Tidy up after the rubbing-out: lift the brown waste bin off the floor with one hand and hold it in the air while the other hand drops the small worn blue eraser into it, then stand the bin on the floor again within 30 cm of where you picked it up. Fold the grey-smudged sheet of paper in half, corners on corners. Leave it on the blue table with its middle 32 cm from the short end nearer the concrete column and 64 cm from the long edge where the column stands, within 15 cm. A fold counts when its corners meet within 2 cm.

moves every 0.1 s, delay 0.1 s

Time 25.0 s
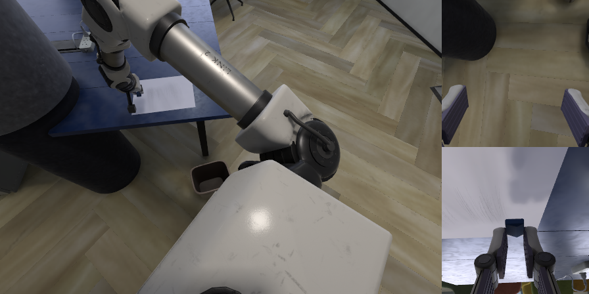C561 R412637391483583553403496475016e463532333 L363611242507590544580521444088e392506170

R487514452489484505500 L513528539483503494495
R486517449488484505500 L514530542490499491500
R487518448488484505500 L515530542497495488496
R487518446487484505500 L514530542502493485500
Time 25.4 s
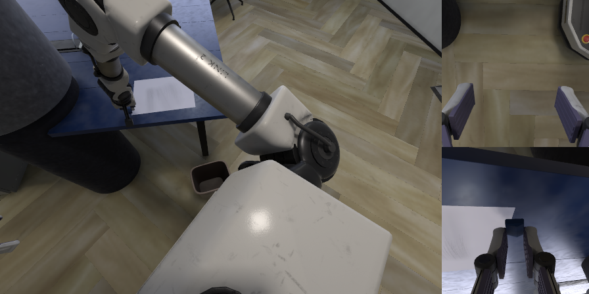C561 R406642370467588534411484457016e460529325 L368624258518596522579499439077e396506213

R488518447487485506500 L513529542505492484495
R488518447487485506500 L513529542508491484500
R488518447486485506500 L513529543510490484496
R488518448485486506500 L513528543512489483500
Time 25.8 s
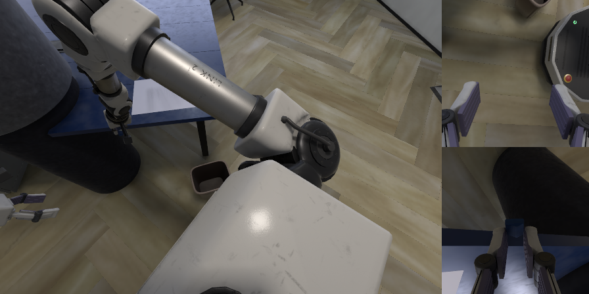C561 R399650348456589510424469443016e456532320 L374637277536588530584483448068e393523232

R487517448484486506500 L512528543513489483500
R488516451485486506500 L511526541514489484500
R489514454485487505500 L510525538514490485500
R491511462487490505500 L508520531512491488500
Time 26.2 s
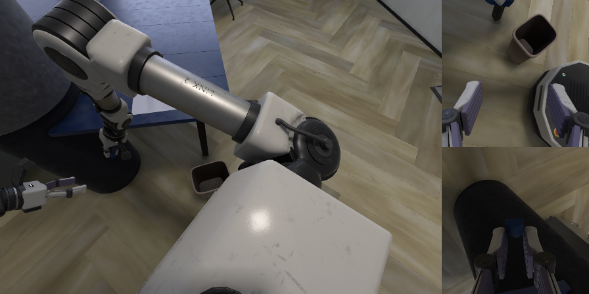C561 R393657327450585483439451438016e451539316 L380650296550571549585470457066e389543241

R493509470489492504500 L506515524510493491500
R497505482 L502507513507495495500
hold
R501499498 L498498498
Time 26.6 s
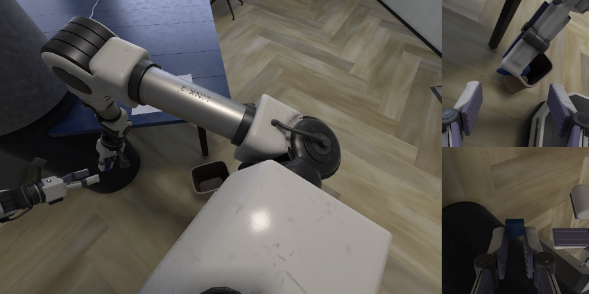C561 R391660317449580468447442439016e449546315 L382655305554559561584465459066e388557245

hold
hold
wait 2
L501498499
hold
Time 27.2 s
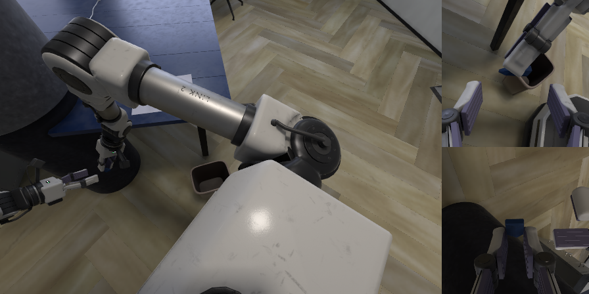C561 R390660317449580468447441439016e449546315 L382655305553558561585465460066e388557244

hold
hold
L506505505500500500497
L511511510500500500492
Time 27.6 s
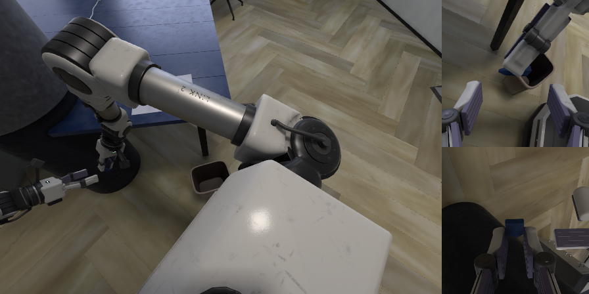C561 R390660317449580468447441439016e449546315 L382655305553558561585465460066e388557244

L515515513
L516516514500500501500
L515514513
L512511510
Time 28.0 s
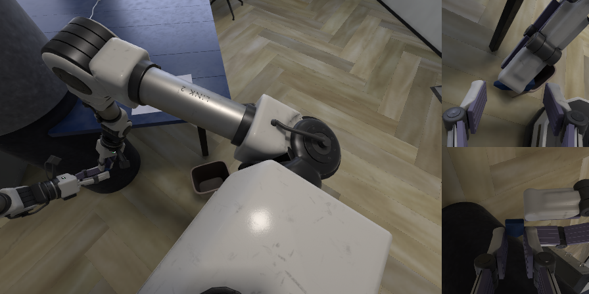C561 R390660317449580468447442439016e449546315 L388662311553559561585465460058e391563249

L506506505
L503502501500500500497
hold
L501499499500500500480
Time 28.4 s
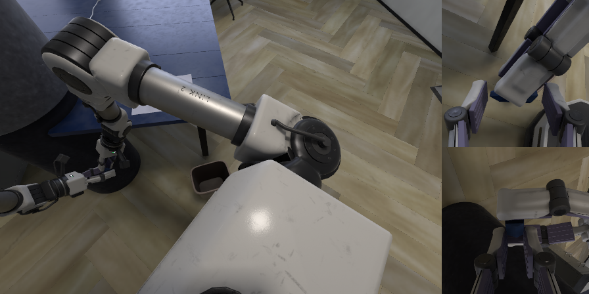C561 R390660317449580468447441439016e449546315 L390665313553559561585465460055e393566251

hold
hold
hold
hold
L502498499500500500494
